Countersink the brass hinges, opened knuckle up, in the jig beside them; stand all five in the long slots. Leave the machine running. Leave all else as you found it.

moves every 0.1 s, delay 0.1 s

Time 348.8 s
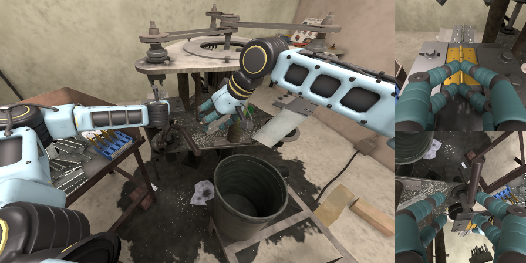C540 R509569344465589530411479460039t519472631i519528631m481528631r481472631e573531266 L455590402480540589598500522000t518507631i519493630m481490630r481503630e402552314 E529540

hold
hold
hold
L500499499
hold
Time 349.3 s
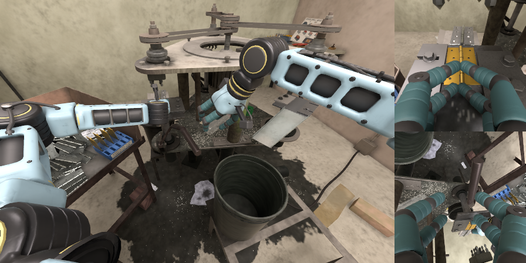C540 R509569344465589530411479460039t519472631i519528631m481528631r481472631e573531266 L455590404480540589598500522000t518507631i519493630m481490630r481503630e403551315 E529540

hold
hold
hold
hold
hold
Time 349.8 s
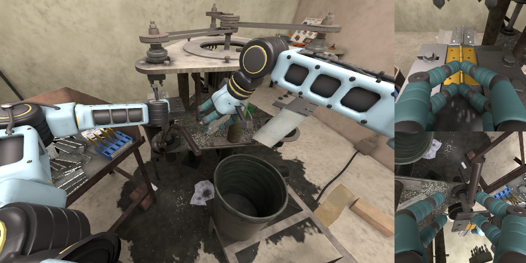C540 R509569344465589530411479460039t519472631i519528631m481528631r481472631e573531266 L455590404480540589598500522000t518507631i519493630m481490630r481503630e403551315 E529540

hold
L500499500
L500498501
L500498502
hold
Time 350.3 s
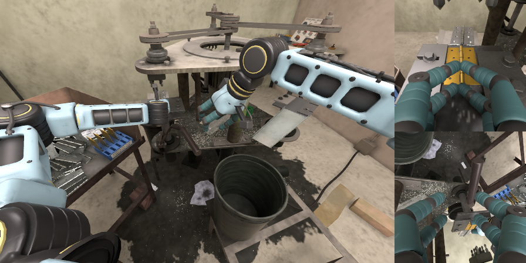C540 R509569344465589530411479460039t519472631i519528631m481528631r481472631e573531266 L455590404480540589598500522000t518507631i519493630m481490630r481503630e403551315 E529540

R500500498
R497504498 L500498498
R492509497 L501497494
R482520496 L503496485t500501499i500501499m500502499r500500499
R473530495 L505494474t500505500i500496500m500499500r500505500
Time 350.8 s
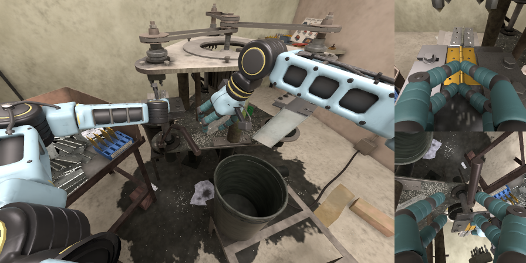C540 R508570344465589530411479460039t519472631i519528631m481528631r481472631e572532266 L455590405480540589598500522000t518507631i519493630m481490630r481503630e403551315 E529540

R467539495 L506493459499500500500t500507501i500493501m500498501r500508501
R465545497 L506492448r500507501
R469549502e478520511 L503492438497500499500i500496501
R473550507e475522511 L500493435495500499500t500501500i500499500
R478549511 L497495443495500499500t500499500
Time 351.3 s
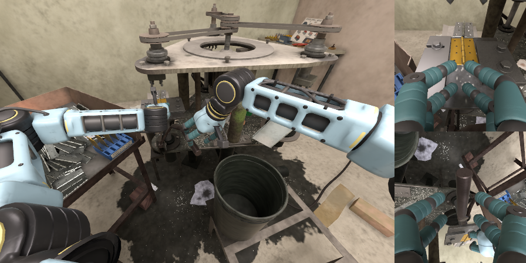C540 R496585343466589529411479460039t519472631i519528631m481528631r481472631e567537270 L457587389481541589598500522010t518513631i519487631m481489631r481511631e398553311 E529540

R482545511 L496497456495500499500
R487541507503500500500 L497498473
R493539500505500500500 L499498486498499500500i500501500
R499541491509499500500
R503544483513498500500e520503497
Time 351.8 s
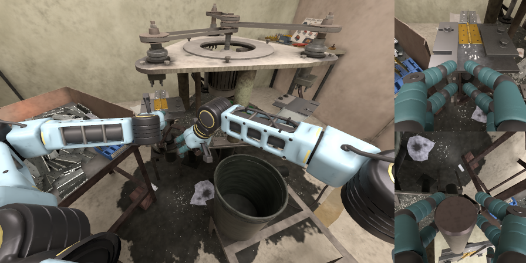C540 R489603347466589531411480459039t519472631i519528631m481528631r481472631e560546273 L456586373482547587598499521009t518513631i519487631m481489631r481512631e393555304 E529540

R505553478515498500500e520500496
R505565477519498502500
R504569481521498503500
R503570487521498503500e512531500
R501570494522499503500e510550500 Le501500500
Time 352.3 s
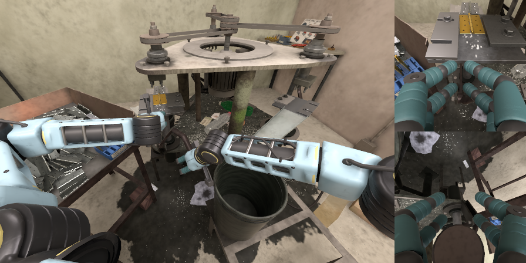C540 R491621341467583544412490453039t519472631i519528631m481528631r481472631e565548274 L456586374481547586598500522008t518512631i519488631m481489631r481512631e393555306 E529540

R500570499521500505500
R499567504519501506500
R499561507517502506500
R498550509514502505500
R498538509512502505500
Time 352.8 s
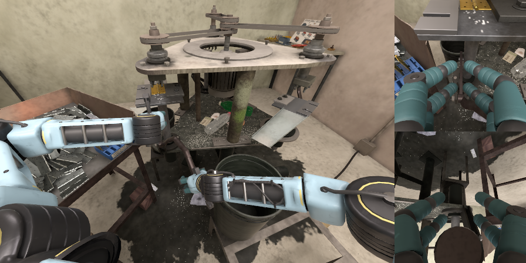C540 R491640341466573560414500450039t519472631i519528631m481528631r481472631e566562274 L456586374481546586598500522008t518512631i519488631m481489631r481512631e393555306 E529540

R498529508510501505500
R498522508509501504500
R499518507508501504500
R499515506508501504500 L500501501
R499514506
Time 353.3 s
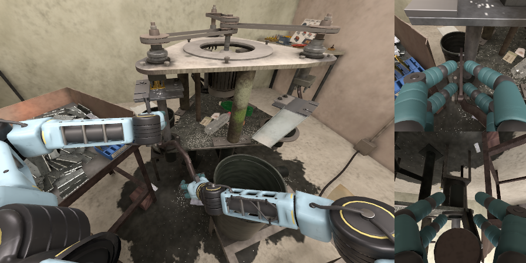C540 R491649342465567565414503450039t519472631i519528631m481528631r481472631e566573272 L456586374481547586598500522008t518512631i519488631m481489631r481512631e393555306 E529540

R499513506507502504500
hold
R499514506
hold
R499515506503503507500
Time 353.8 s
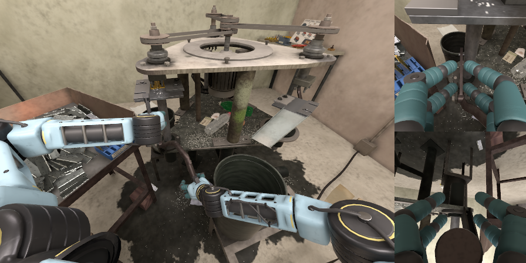C540 R491649343465565568414507449039t519472631i519528631m481528631r481472631e566575272 L456586374481546586598500522008t518512631i519488631m481489631r481512631e393555307 E529540

hold
hold
hold
hold
hold
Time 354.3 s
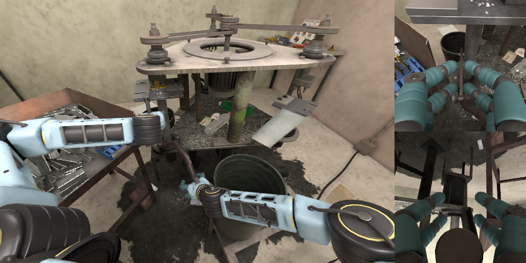C540 R491649343465565568415508449039t519472631i519528631m481528631r481472631e566575272 L456586374481546586598500522008t518512631i519488631m481489631r481512631e393555307 E529540

L500503504
L500504505
L500505506
L500504506
hold
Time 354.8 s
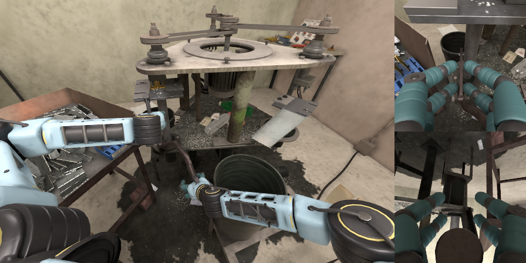C540 R491649343465565568415508449039t519472631i519528631m481528631r481472631e566575272 L456587375481546586598500522008t518512631i519488631m481489631r481512631e393555307 E529540

hold
L500502503
hold
hold
hold
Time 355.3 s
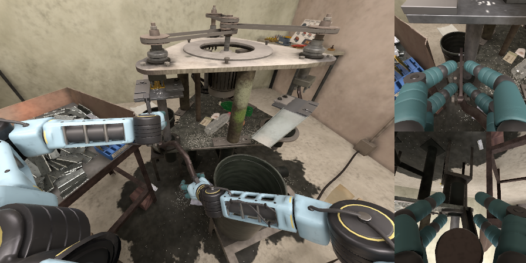C540 R491649343465565568415508449039t519472631i519528631m481528631r481472631e566575272 L455587375481546586598500522008t518512631i519488631m481489631r481512631e393555307 E529540

hold
hold
hold
hold
hold
